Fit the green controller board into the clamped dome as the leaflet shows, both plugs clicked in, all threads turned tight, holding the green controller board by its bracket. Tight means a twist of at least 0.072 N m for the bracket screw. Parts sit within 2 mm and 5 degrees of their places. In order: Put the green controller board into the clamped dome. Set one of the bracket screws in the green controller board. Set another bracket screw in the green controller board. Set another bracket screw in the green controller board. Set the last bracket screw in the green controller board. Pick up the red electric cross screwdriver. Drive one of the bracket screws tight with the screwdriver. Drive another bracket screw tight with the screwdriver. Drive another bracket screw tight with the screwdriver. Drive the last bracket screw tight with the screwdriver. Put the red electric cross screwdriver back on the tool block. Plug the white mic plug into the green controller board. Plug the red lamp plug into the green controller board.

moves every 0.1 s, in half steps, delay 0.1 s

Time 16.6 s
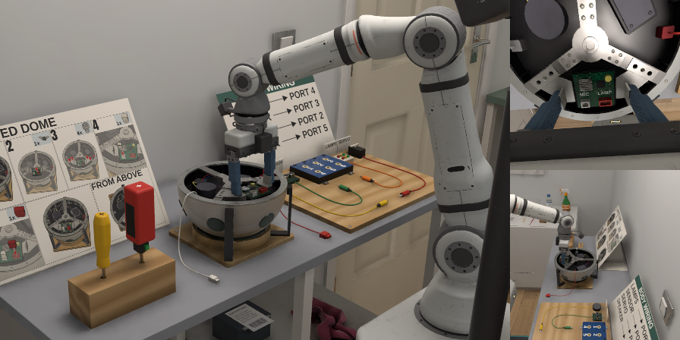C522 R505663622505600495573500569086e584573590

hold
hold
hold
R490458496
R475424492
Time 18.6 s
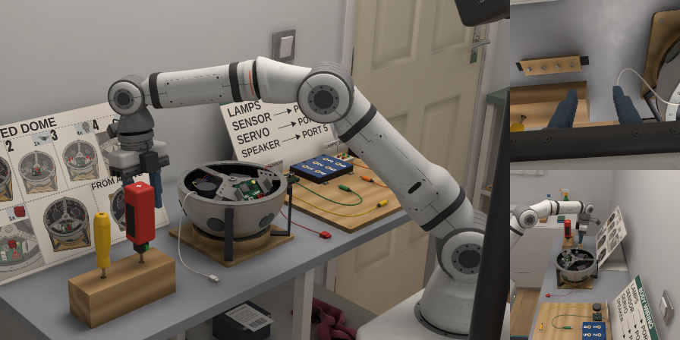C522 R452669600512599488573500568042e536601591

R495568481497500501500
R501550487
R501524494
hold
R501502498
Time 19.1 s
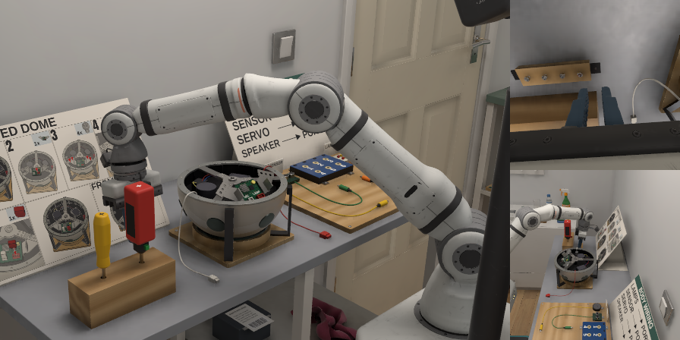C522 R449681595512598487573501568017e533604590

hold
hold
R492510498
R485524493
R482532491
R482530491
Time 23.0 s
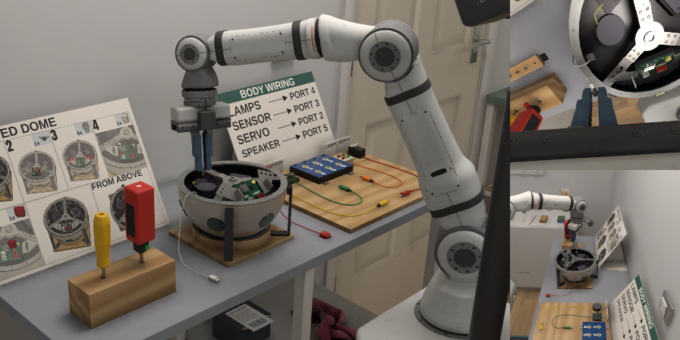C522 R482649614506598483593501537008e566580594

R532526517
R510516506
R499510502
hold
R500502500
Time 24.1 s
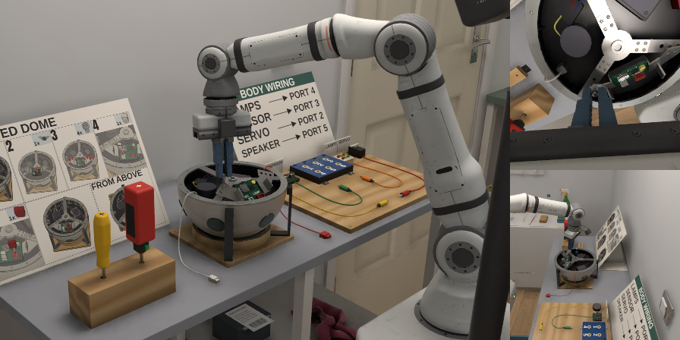C522 R490655619505598483595500532008e572578594

R500510500
R500510500
R500510500
R500510500
R500510500
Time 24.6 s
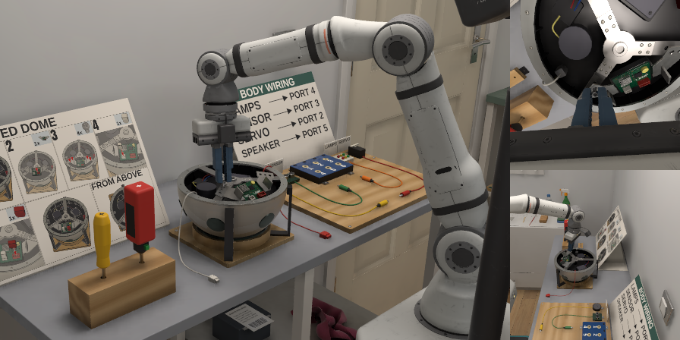C522 R490658619506598483595500532008e571578594

R500508500
R500510500
R500510500
R500510500
R500510500
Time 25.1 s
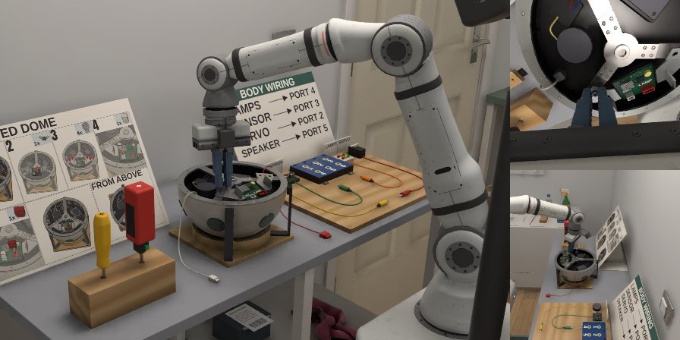C522 R490661619506598483595500532008e570578595

R501510498
R500510500500502500500
hold
hold
R501502498
R501492498
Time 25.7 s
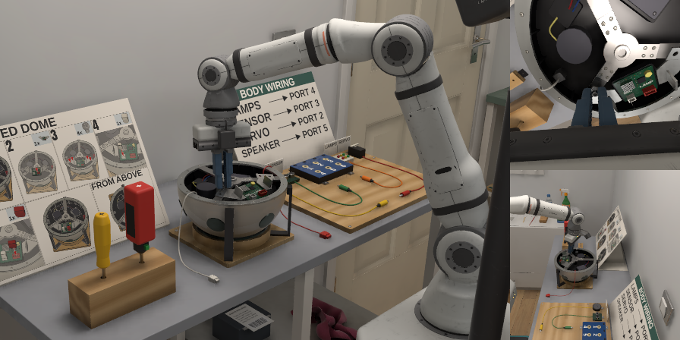C522 R490661619505598483595501531008e570578595

R501484498
R502478501
R502486501
R500494500
hold
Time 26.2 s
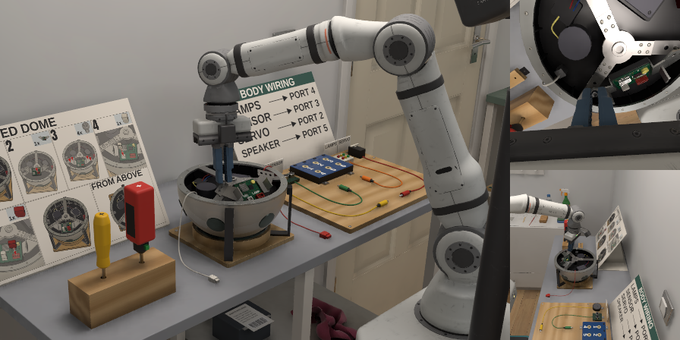C522 R490658619505598483595500531008e571578594

hold
R500504500
R500508500
R500510500
R500512500
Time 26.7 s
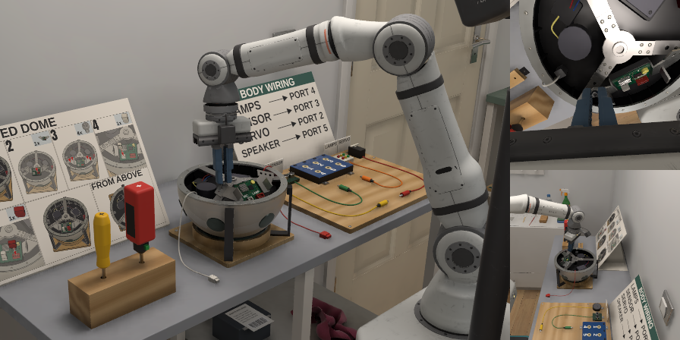C522 R490659618505598483595500531008e571578594

R500512500
R500512500
R500510500
R500510500
hold
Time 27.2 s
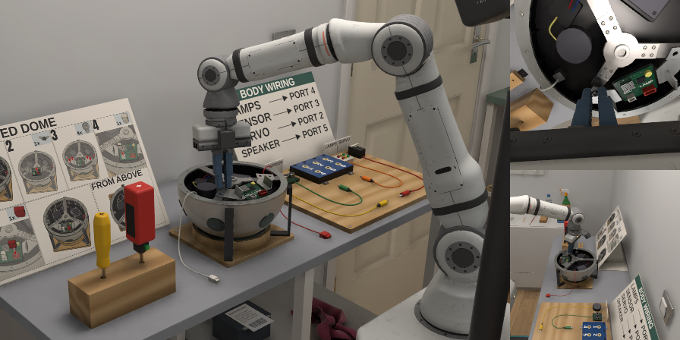C522 R490661618505598483595500531008e571578595

hold
hold
R500504500
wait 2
R501506503
R502506501
R503506499
R502506497
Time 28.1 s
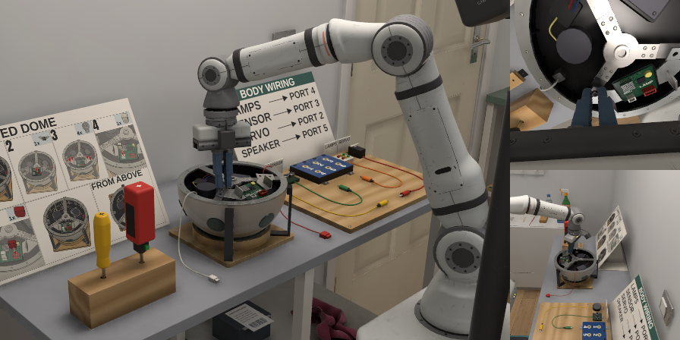C522 R490661619505598483595501531008e571578595

R500506496
R499506497
hold
R497506498
R496506500
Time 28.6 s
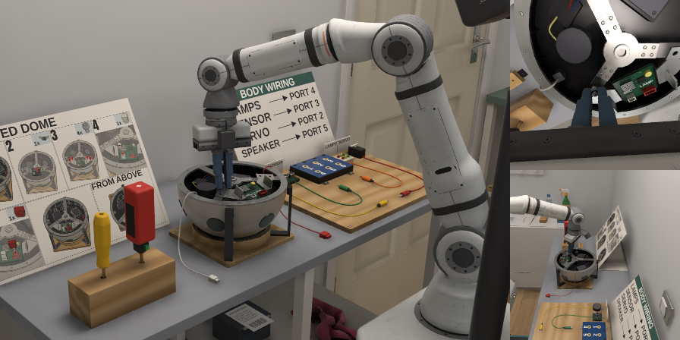C522 R490661618505598483595500531008e571578595

R497506501
R498506503
hold
R501506503
hold
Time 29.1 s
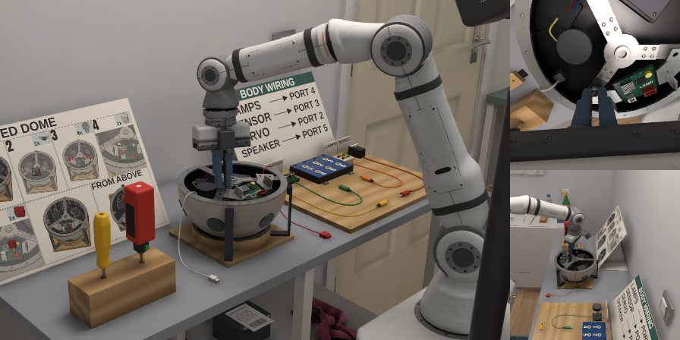C522 R490661619505598483595500531008e570578595

R502508501
hold
R500506500
hold
hold
R503506499
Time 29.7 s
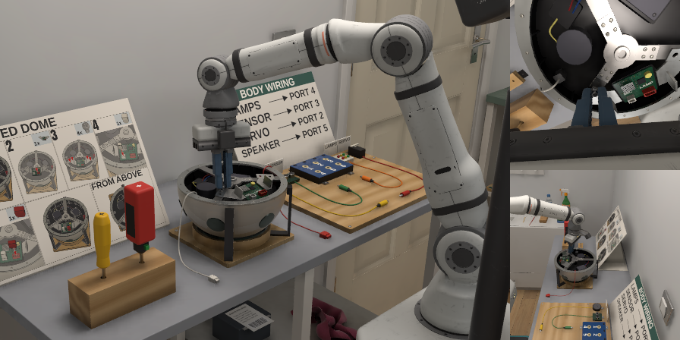C522 R490661619505598483595501531008e570578595

R504508498
R505506496
R506502494
R506502494
R502504497
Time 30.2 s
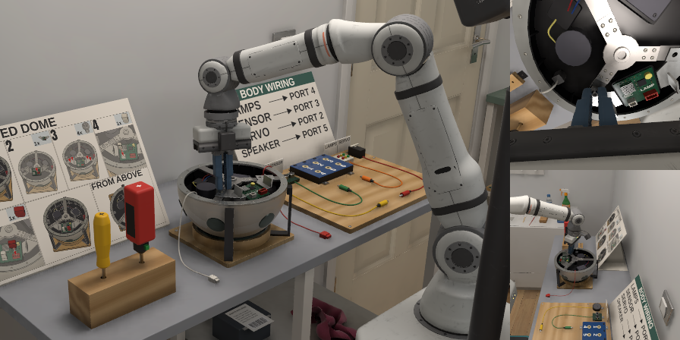C522 R490662619504599484595501531008e571578595

R501506498500500500500
R501508498502500501500
hold
R500510500503500499500
R500508500
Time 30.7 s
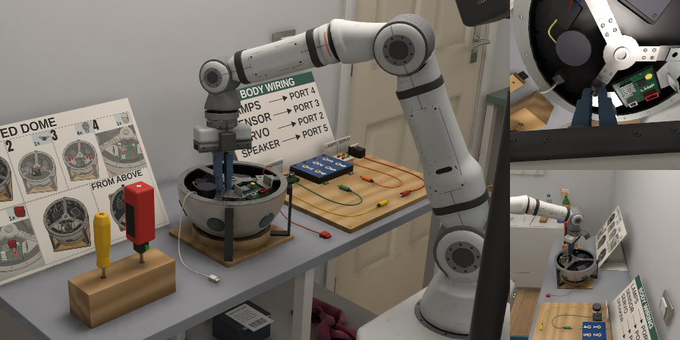C522 R490662619503599485595501531008e571578594

hold
R500506500500500500500
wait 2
R499506502
R502506501
R503508499
R501506498
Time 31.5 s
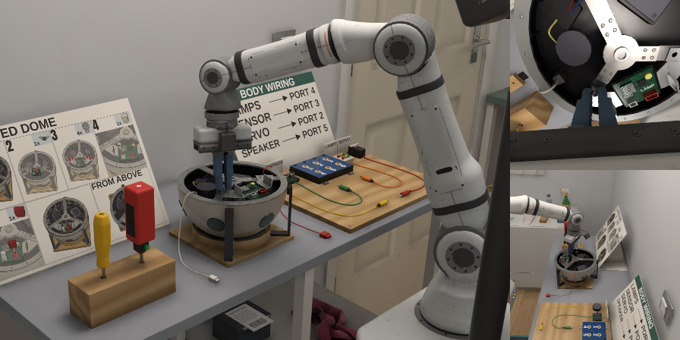C522 R490662619503599486595501531008e571578594

hold
R499506497
hold
R497508498
hold
R497506501
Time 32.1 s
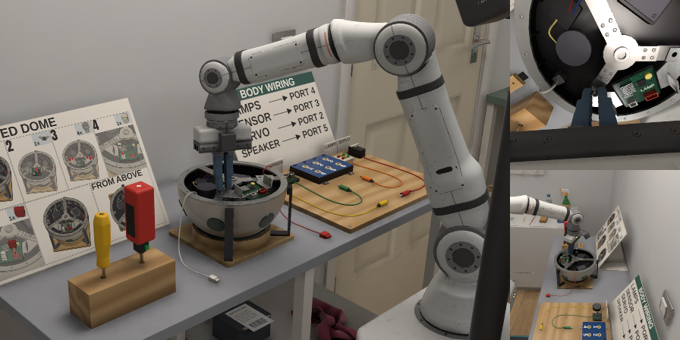C522 R490662619504599486595501531008e571578594

hold
R496506502
hold
R500506504
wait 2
R502508504
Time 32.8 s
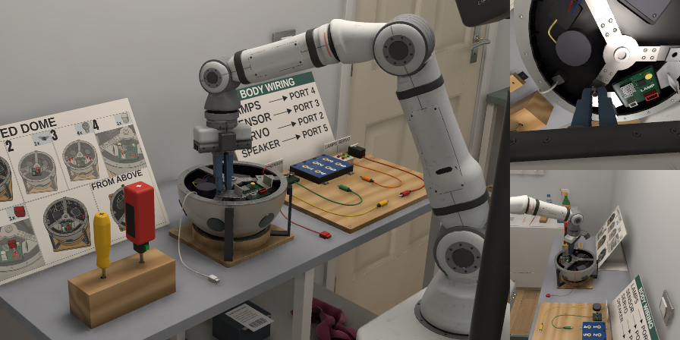C522 R490662619503599485595501531008e571578594

hold
R505506503
R504506500
hold
R506506499
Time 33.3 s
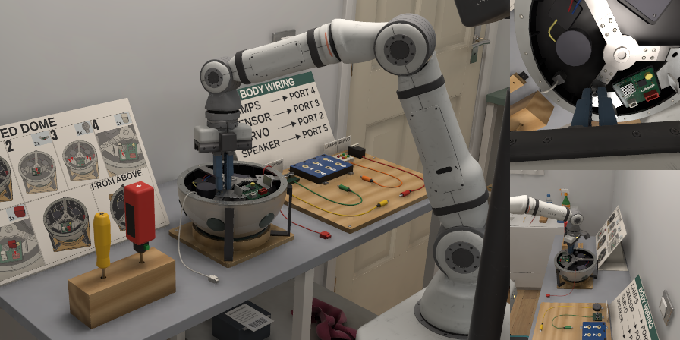C522 R490662619503599486595502531008e572578594

R505506496
hold
R503508495
R501506494
R500506493
hold
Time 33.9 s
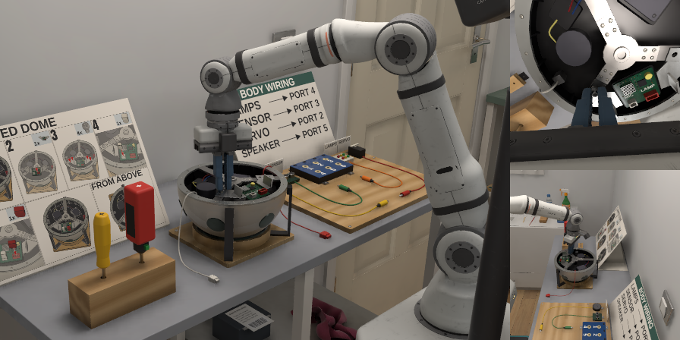C522 R490662619503599486595502531008e572577594

R498508492
R495508492
R494506494
hold
R498500499500500500500
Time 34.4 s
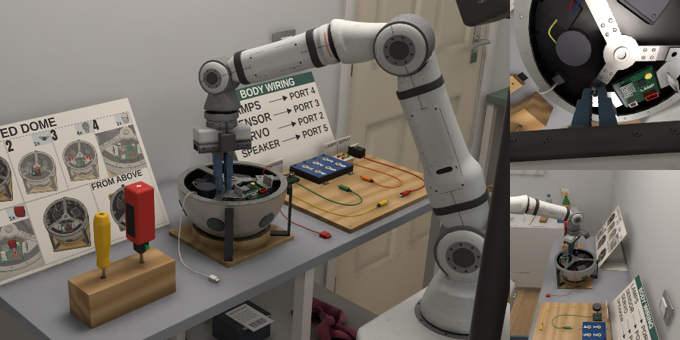C522 R490662619504599486595500531008e571578594

hold
hold
hold
hold
R498502499500544500500
R497502498500590500500
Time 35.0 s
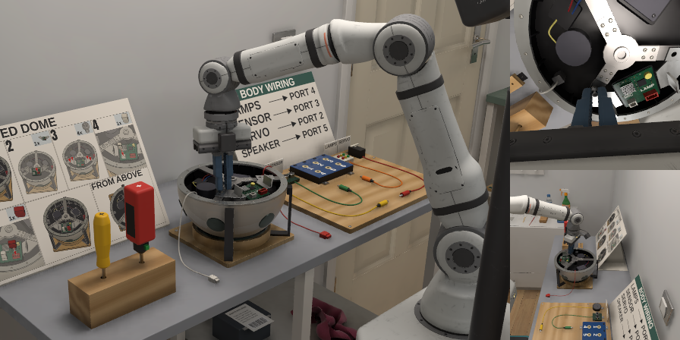C522 R490662619504599487595500531008e571578594

R497504498500608500500
R496504500500610500500
R496504500500610500500
R496504500500602500510
R496504500500566500509
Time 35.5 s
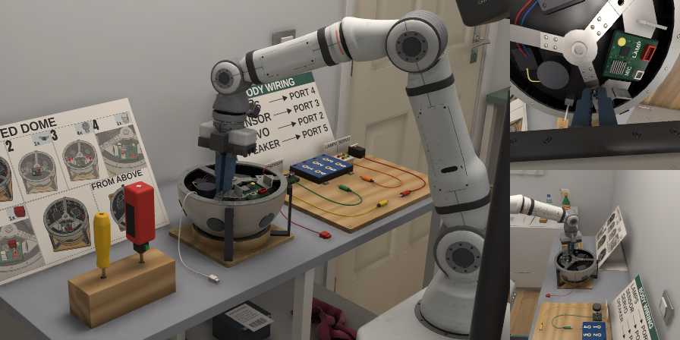C522 R490662619492599489583500444008e577575592

hold
hold
hold
hold
R489468495502492501500
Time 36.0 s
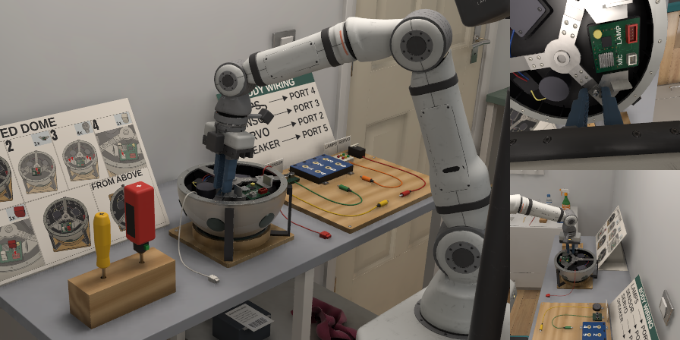C522 R490663619489599491563500422017e578575591

R472442488502480501500
R443454474504458500500
R419488464506438499500
R401506458506428499500
R402508457507426500500
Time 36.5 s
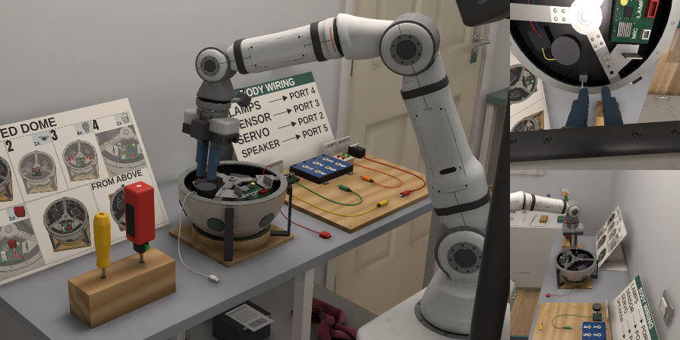C522 R479655614492599491582502443017e570578591

R404508458507426500500
R407510457507426500500
R411520457506426501500
R421532454506428501500
R432550451506428501500
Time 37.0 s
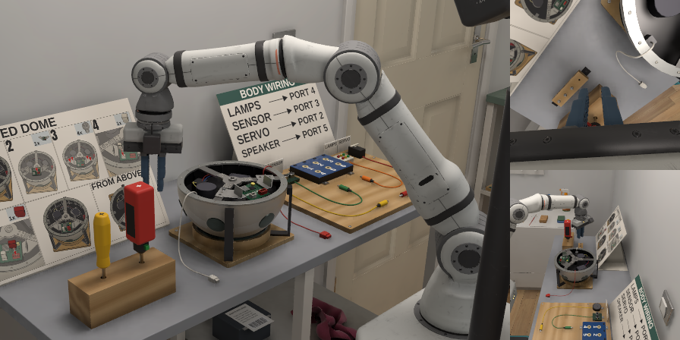C522 R453658603498600494600503509017e546591590

R439566451507430500500
R449576453504434500500
R460580459504444500500
R480586471503466502500
R497584482502488501500
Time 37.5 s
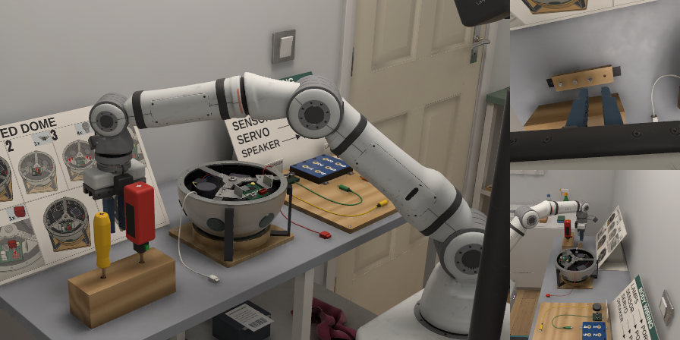C522 R438675590500600499576500565017e531606584

R505560491
R503528495
R501506498
hold
hold
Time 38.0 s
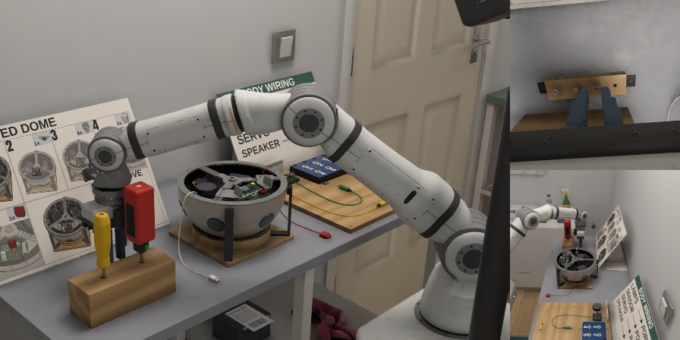C522 R438688587500600500573500569017e529608583

R502512501
R503522499
R502522501
R502512501
R500510500
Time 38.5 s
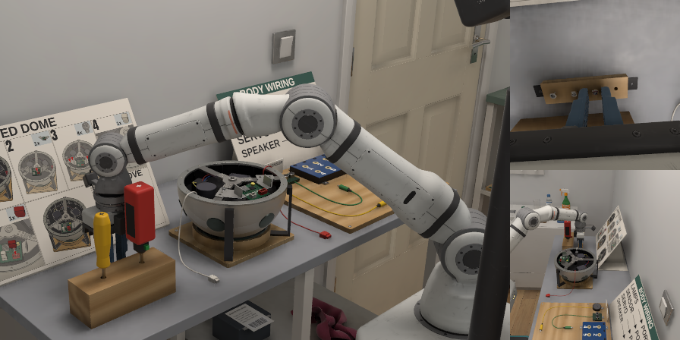C522 R438691587500600500573500569017e529609583

R500508500
R500506500
hold
hold
R500500500500500500483
hold
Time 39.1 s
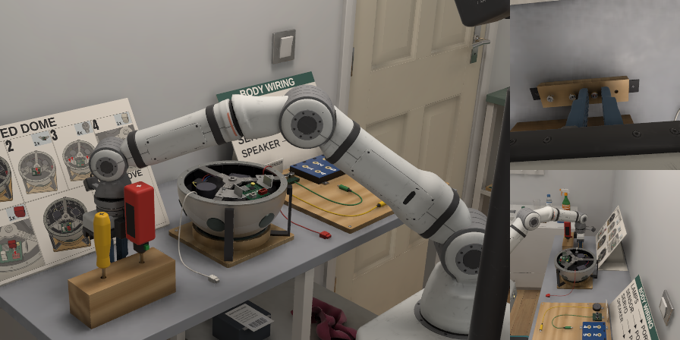C522 R439693588500600500573500568017e528609583

hold
hold
hold
hold
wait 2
R501484498
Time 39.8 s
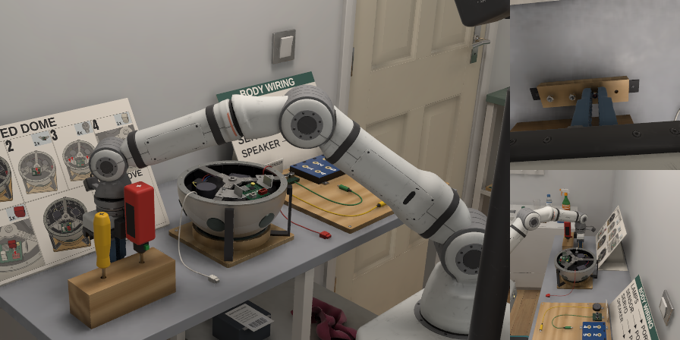C522 R439693588500600500573500568008e528609583

R500464500
R500430507
R504408517500504500500
R522404532500520500500
R543416545500540500500
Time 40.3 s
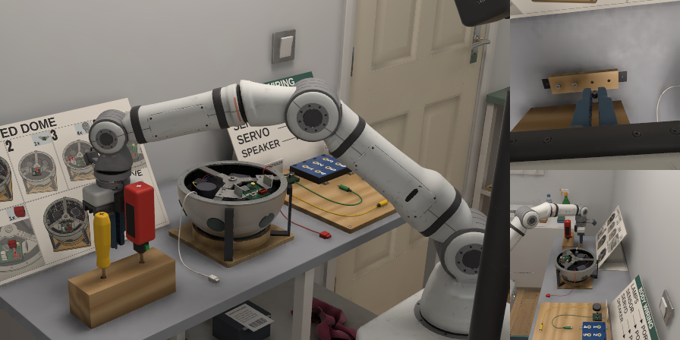C522 R439678590499600500575501567008e531606584

R556422553500548500500
R560424555500548500500
R563428555500548500500
R566434557498548499500
R577446559499550497500
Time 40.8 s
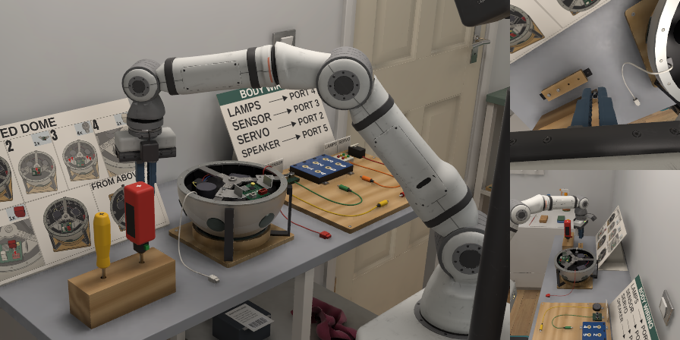C522 R454658604499600500596501529008e545592589

R584458558501550498500
R590474555501550498500
R593486555500550500500
R596494554500550500500
R597498552501548498500
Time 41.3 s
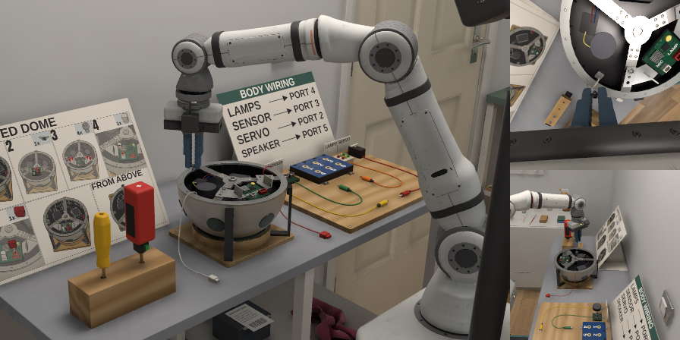C522 R475650618499600500599501487008e564581592

R598500551501548498500
R597500552501548498500
R597498552501548498500
R592504549501546498500
R563526534500532500500
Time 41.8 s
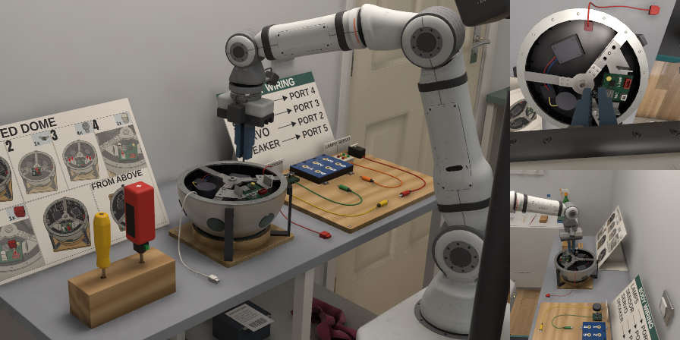C522 R503650634499600500581501442008e583574592

R533546518500514500500
R510542506501504498500
R503522502
R500508500
R500506500
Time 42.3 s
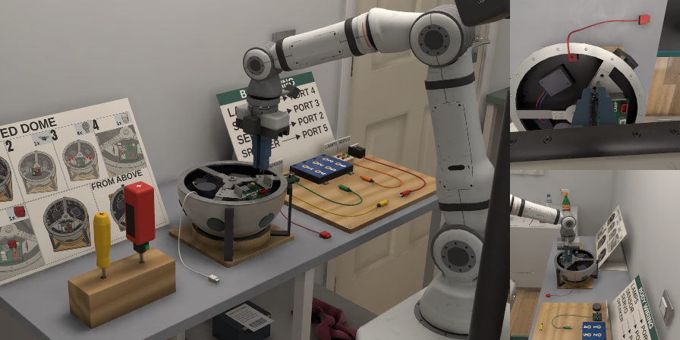C522 R510657637500600500574501433008e587573592

hold
hold
hold
R499502502
R499506502
R499510502
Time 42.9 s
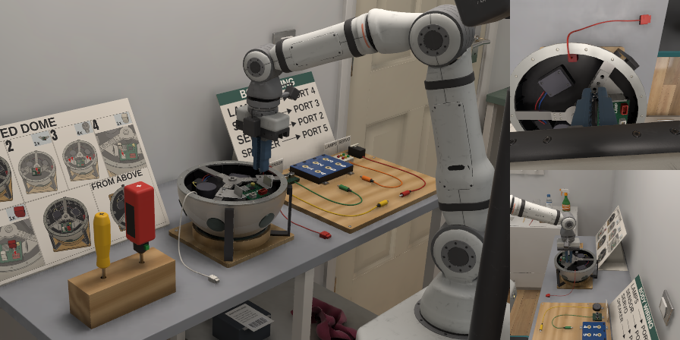C522 R510658637500600501574501433008e587573592

R500510500
R500508500
R500508500
R500510500
R501510498
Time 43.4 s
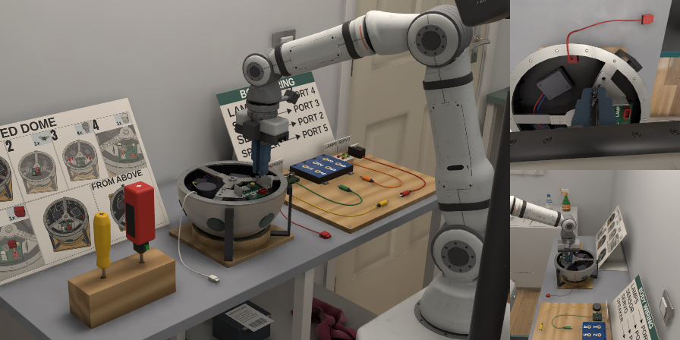C522 R509661638500600501574501433008e586573592

R500508500
R500508500
hold
hold
R500508500497544501500
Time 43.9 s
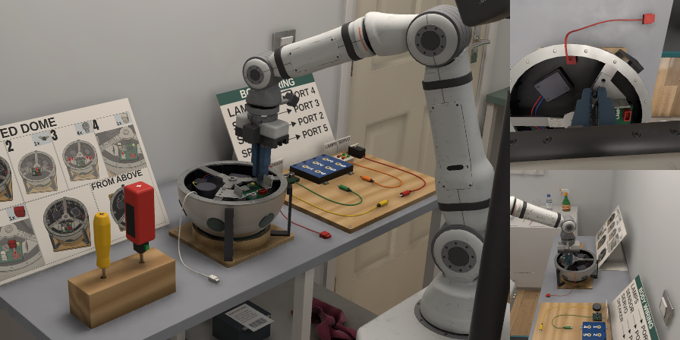C522 R510662637499600501574501433008e586573592

R500508500497588501500
R500508500500608500500
R500508500500604500500
R499502502500566500500
R499502502500526500500
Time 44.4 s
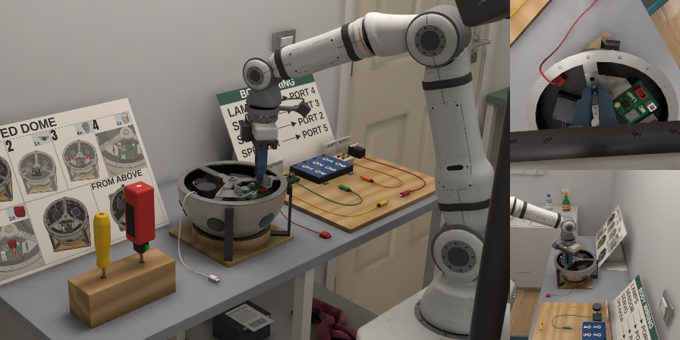C522 R510663637499600500508500400008e586573593

hold
R499502502500500500500
R499502502500506500500
R499504502500544500500
R501504503500578500510
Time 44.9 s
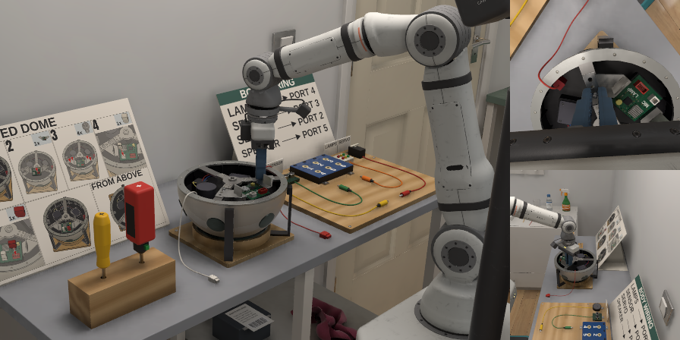C522 R509663637500600500499500400008e586573593

R502504501500562500507
R503504499498528499500
hold
hold
hold
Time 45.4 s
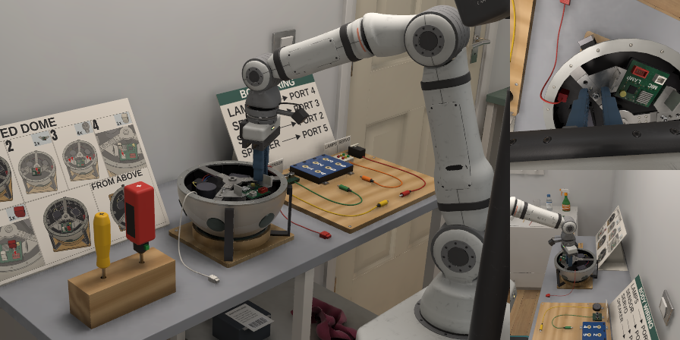C522 R510663638500600500464500407016e585573593

hold
R491466495500496500500
R481438489500488500500
R462450477500464500500
R443482467498440499500
